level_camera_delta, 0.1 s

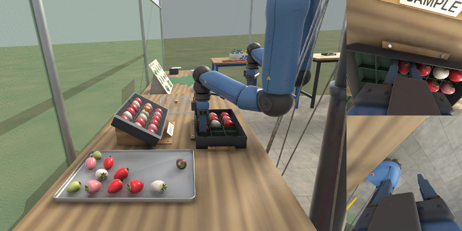R 432 331 1296, 0 100 0, 55 0 83, 71. L 107 386 922, 0 100 0, 6 0 100, 32. Base. Camera 421, -2 34 94, 100 5 0

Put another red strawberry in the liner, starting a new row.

R500500500 L500500500500500500504 B500500500
